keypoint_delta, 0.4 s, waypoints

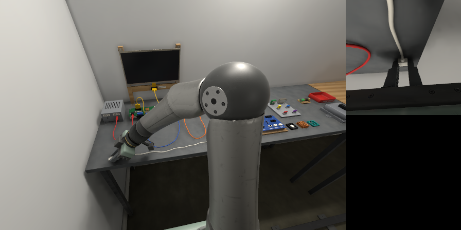R -253 524 343, -70 70 -13, 19 2 -98, 16. Base. Head -10 40. Camera 540, 0 64 77, 100 0 0

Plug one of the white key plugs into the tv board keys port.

R504455511504501484497501516 B500500500 E498500
